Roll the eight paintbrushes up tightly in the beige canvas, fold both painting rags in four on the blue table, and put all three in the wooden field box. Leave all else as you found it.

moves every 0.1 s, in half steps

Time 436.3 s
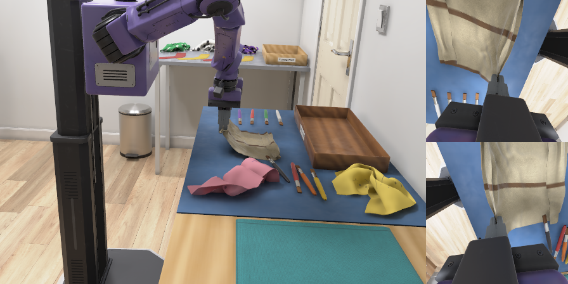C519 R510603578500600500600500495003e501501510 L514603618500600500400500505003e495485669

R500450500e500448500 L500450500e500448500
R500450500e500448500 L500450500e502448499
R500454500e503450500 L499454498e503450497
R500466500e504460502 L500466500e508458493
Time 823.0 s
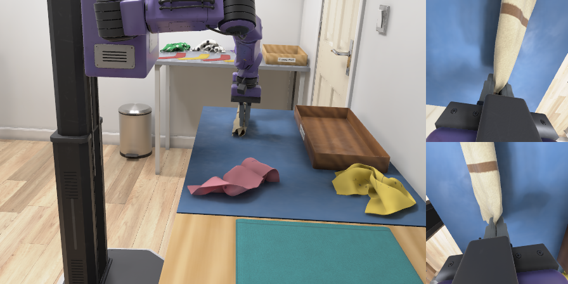C519 R529609611500600500600500495007e514515538 L532610664499600494400500505017e494484693

hold
hold
hold
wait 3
R500498500 L502498499
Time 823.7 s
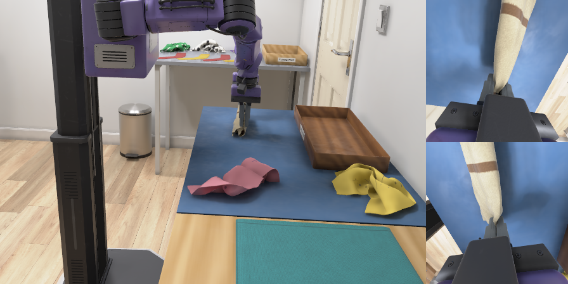C519 R529609611500600500600500495007e514515538 L532610664499600494400500505017e494484693

R502496499
R507494499500500497500 L507496499
R510492499 L510494499
R514490498500500494500 L514492498500500497500
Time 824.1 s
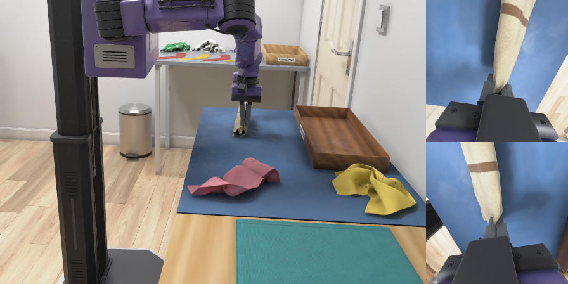C519 R529608611501600500600499495007e514514538 L533609664499600494400500505017e494484693

R517488498500500494500 L517492498
R521488497499500493500 L520490499
R523488499499500493500e500500497 L523492499
R526490499499500493500 L524494497
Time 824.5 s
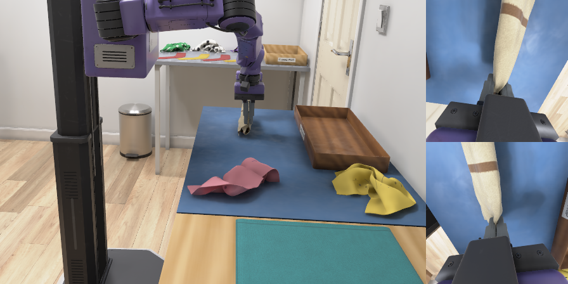C519 R533606611504600500600496496007e513513538 L536608664501600494400501505017e494484693

R526492499499500493500 L526496499500500497500e504510505
R527494498501500492500 L527498498
R528496499499500490500 L530500498499500496500
R530496498499500487500 L528502499500500494500
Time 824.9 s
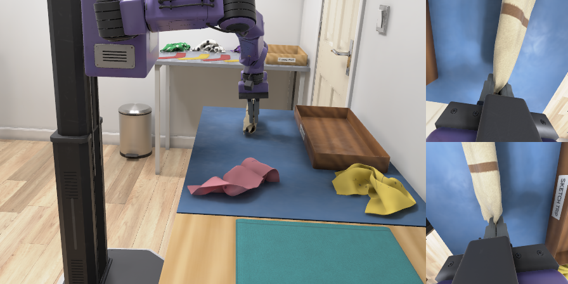C519 R537605611508600500600492495007e513513538 L540607664502600494400502505017e495486694

R527498498498500486500 L526502499
R514502498500500484500 L514504498500500494500
R502506499500500484500 L504508499499500493500
R487510501500500482500 L490514501499500493500
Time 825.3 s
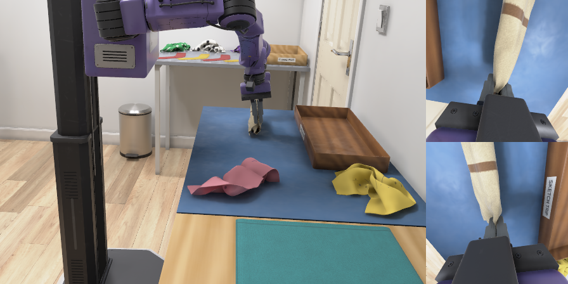C519 R541606610517598499598483495007e513511539 L544608664505600494400505505017e496487693

R480514501500500482500 L483518502499500493500
R477514501498500483500 L477518501
R476514503500500484500 L477516501499500496500
R474512501498500486500 L477514501
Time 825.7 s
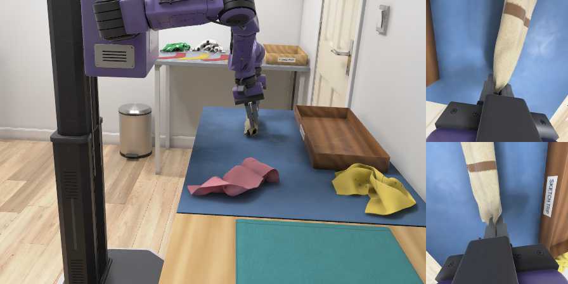C519 R538608611526597499596474495007e513509542 L541611664508599494400508505017e497486691

R474510501499500487500 L476512503500500497500
R474508501499500487500e499498511 L474512501
R474508501499500487500e499500514 L474512501
R473510500499500487500 L479510500
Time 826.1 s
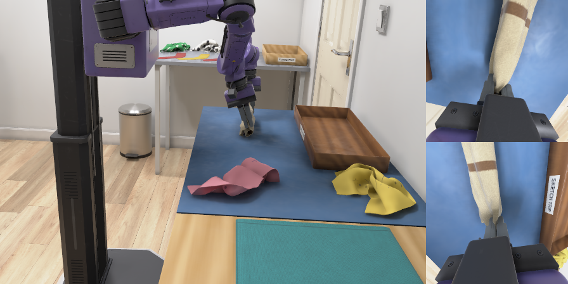C519 R533610611534594499594466495007e513508544 L537614664510599494401510505017e498485688

R476510500498500486500 L479510500
R477512501499500487500 L480508501500500500497
R479510503499500487500 L480508501500500500496
R480510501499500490500 L483506502
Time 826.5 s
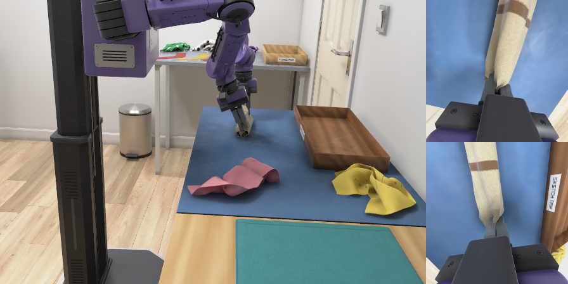C519 R529611611541591499591459495007e512508548 L534615664510599494401510505014e498484686

R484508500498500491500 L487506501
R489508499
L494504500500500500496
R497504500499500498500 L497504500500500500509
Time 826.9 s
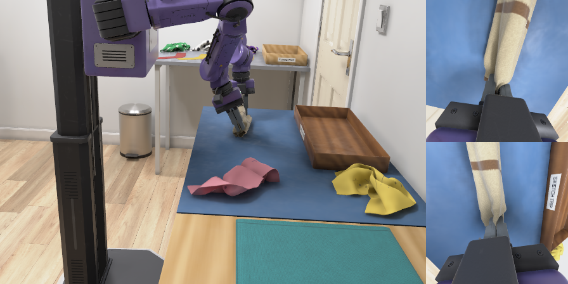C519 R527612611545589498589455496007e512507550 L532616664510599494401510505013e499484684

L497502500500500500497
hold
L500500500
hold
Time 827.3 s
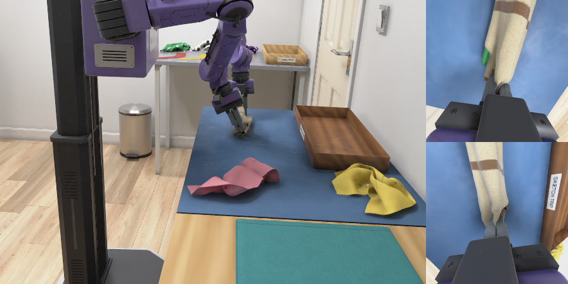C519 R526613611546589498589454496007e511508551 L531616664510599493401511505012e499483684

hold
L500500500501500502496
L500500500501500502509
hold
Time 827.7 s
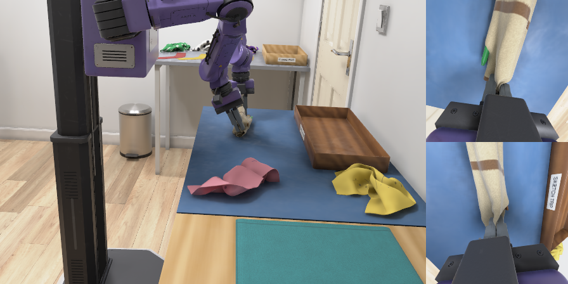C519 R527613611546589498589454496007e511508551 L531616664510599494401510505011e499483684

L500502500500500500500
L500502500500500500509
hold
L500500500500500500509
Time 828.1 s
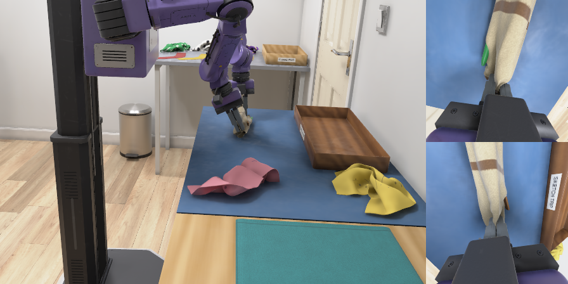C519 R527613611546589498589454496007e511508551 L531616664510599494401510505013e499484684

L500500500
hold
hold
hold
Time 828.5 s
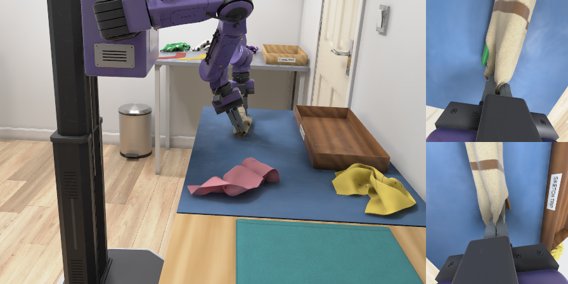C519 R527613611546589498589454496007e511508551 L531616664510599494401510505012e499484684

hold
hold
hold
hold
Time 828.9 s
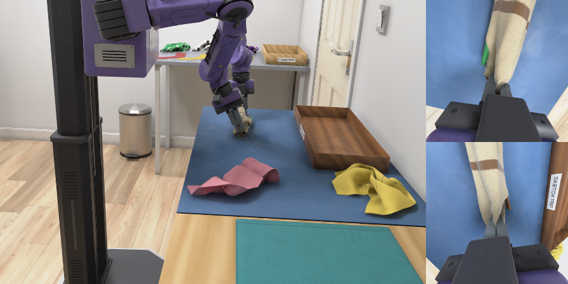C519 R527613611546589498589454496007e511508551 L531616664510599494401510505012e499484684

hold
hold
hold
hold
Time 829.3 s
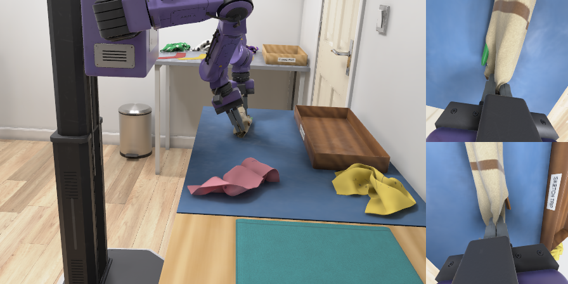C519 R527613611546589498589454496007e511508551 L531616664510599494401510505012e499484684

hold
hold
hold
hold
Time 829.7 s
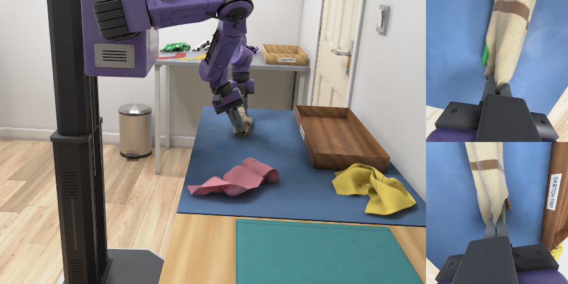C519 R527613611546589498589454496007e511508551 L531616664510599494401510505012e499484684

hold
hold
hold
hold
